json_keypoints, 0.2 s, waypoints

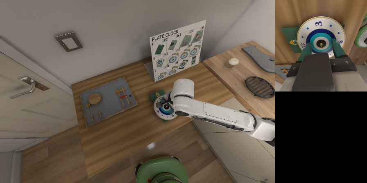R 635 -24 47, 0 0 -100, -92 -40 0, 70. Base. Head -10 64. Camera 503 184 598, 43 -8 -90, -17 -98 0
{"arm": {"points": [634.8, -24.0, 166.6, 676.0, -6.2, 46.7, 593.6, -41.7, 46.6]}, "base": [0.0, 0.0, 0.000], "head": [-0.175, 1.119]}

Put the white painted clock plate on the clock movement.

{"arm": {"points": [633.9, -23.8, 165.4, 677.0, -8.4, 45.7, 592.8, -39.5, 45.0]}, "base": [0.1, -0.1, 0.000]}
